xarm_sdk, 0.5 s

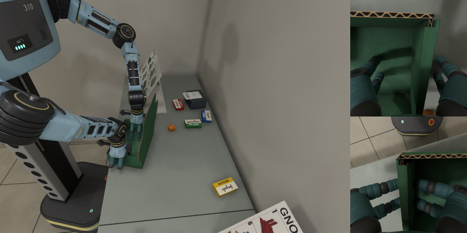R 398 -73 821, 0 1 -100, -2 100 1, 13, tips 19 -16 107, 19 14 106, -19 14 106, -19 -15 107. L 407 141 817, -1 2 -100, -4 100 2, 100, tips 19 58 131, 19 -58 131, -19 -58 131, -19 58 131. Base. Camera 662 -506 1524, -8 75 -66, 98 17 8
right.set_servo_cartesian([398.0, -72.7, 821.4, 179.5, -0.2, -178.9])
right.set_gripper_position(102)
right.move_thumb(18.6, -15.8, 106.6)
right.move_index(18.6, 13.8, 105.9)
right.move_middle(-18.6, 13.9, 106.2)
right.move_ring(-18.6, -15.2, 106.9)
left.set_servo_cartesian([406.6, 141.4, 817.1, 178.6, -0.2, -177.8])
left.set_gripper_position(764)
left.move_thumb(18.5, 58.4, 131.3)
left.move_index(18.6, -58.2, 131.5)
left.move_middle(-18.6, -57.7, 131.3)
left.move_ring(-18.6, 58.3, 130.8)
base.move(0.0, 0.0, 0.0)

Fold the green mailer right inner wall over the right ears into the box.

right.set_servo_cartesian([400.5, -72.3, 820.6, 180.2, -0.4, -178.8])
right.set_gripper_position(0)
right.move_thumb(18.6, -11.2, 105.5)
right.move_index(18.6, 9.3, 106.1)
right.move_middle(-18.6, 8.5, 105.3)
right.move_ring(-18.6, -7.7, 104.7)
left.set_servo_cartesian([405.9, 142.3, 811.2, 176.9, -0.6, -177.8])
left.set_gripper_position(767)
left.move_thumb(18.5, 58.6, 130.6)
left.move_index(18.6, -58.1, 130.5)
left.move_middle(-18.6, -56.5, 132.0)
left.move_ring(-18.6, 58.0, 130.7)
base.move(0.0, 0.1, 0.0)
